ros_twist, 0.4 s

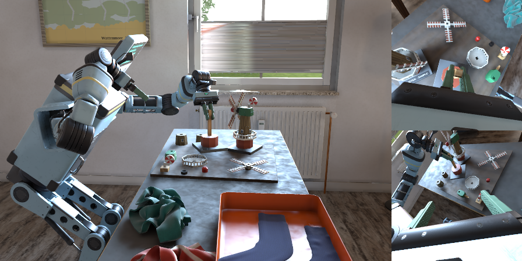R 374 -203 336, 52 57 -64, 60 -77 -20, 110. L 637 53 183, 24 -57 -78, -92 -39 0, 14. Base. Camera 730 -1661 573, -9 96 -26, 100 9 -1

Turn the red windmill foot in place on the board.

right_twist: {linear: {x: 0.000, y: 0.000, z: 0.000}, angular: {x: 0.00, y: 0.00, z: 0.00}}
right_gripper: {position: 0.110}
left_twist: {linear: {x: 0.002, y: 0.002, z: 0.000}, angular: {x: 0.00, y: 0.02, z: 0.69}}
left_gripper: {position: 0.000}
cmd_vel: {linear: {x: 0.000, y: 0.000}, angular: {z: 0.000}}
